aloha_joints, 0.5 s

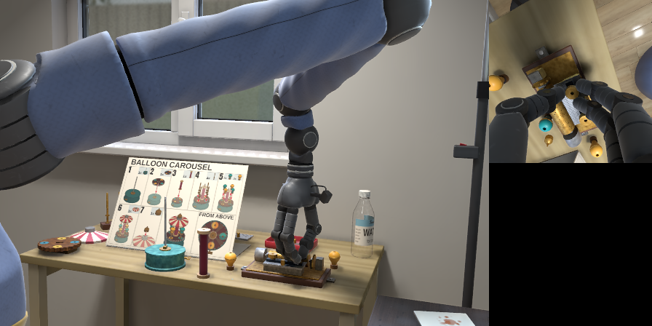R joints 120 46 -131 102 -67 15 -15, 768 -375 69, 0 0 -100, -93 38 0, 13, tips 0 -20 177, 15 17 178, -15 15 179. Torso joints 455. Camera -418 -803 446, 89 43 -14, 43 -90 2
[2.087, 0.799, -2.291, 1.787, -1.169, 0.268, -0.270, 0.09, 0.000, -0.020, 0.177, 0.015, 0.017, 0.178, -0.015, 0.015, 0.179, 0.455]

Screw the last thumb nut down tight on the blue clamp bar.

[2.054, 0.821, -2.233, 1.784, -1.211, 0.249, 0.112, 0.00, 0.000, -0.010, 0.174, 0.015, 0.009, 0.176, -0.015, 0.009, 0.176, 0.455]
